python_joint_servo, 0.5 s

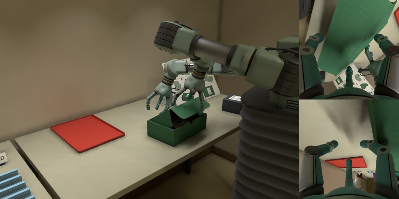R joints 73 8 -72 51 92 -80 -55, 693 -17 865, 27 28 -92, -48 87 13, 64, tips 0 -40 146, 34 20 147, -35 20 147. L joints 106 12 -113 111 100 -80 1, 487 2 945, 33 -2 -94, 54 83 17, 134, tips 0 74 147, 65 -37 146, -65 -37 147. Torso joints 367. Base. Camera -100 970 1367, 61 -72 -33, -77 -64 -3
right.servo_j([1.273, 0.146, -1.253, 0.894, 1.614, -1.400, -0.965])
right.gripper.move(0.064)
right.move_thumb(0.000, -0.040, 0.146)
right.move_index(0.034, 0.020, 0.147)
right.move_middle(-0.035, 0.020, 0.147)
left.servo_j([1.848, 0.208, -1.977, 1.938, 1.746, -1.400, 0.013])
left.gripper.move(0.134)
left.move_thumb(0.000, 0.074, 0.147)
left.move_index(0.065, -0.037, 0.146)
left.move_middle(-0.065, -0.037, 0.147)
torso.move(0.367)
base.move(0.000, 0.000, 0.000)

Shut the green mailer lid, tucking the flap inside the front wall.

right.servo_j([1.274, 0.145, -1.252, 0.893, 1.615, -1.401, -0.966])
right.move_index(0.035, 0.020, 0.147)
right.move_middle(-0.035, 0.021, 0.147)
left.servo_j([1.789, 0.196, -2.027, 1.954, 1.490, -1.405, 0.141])
left.move_thumb(0.000, 0.075, 0.147)
left.move_index(0.066, -0.038, 0.146)
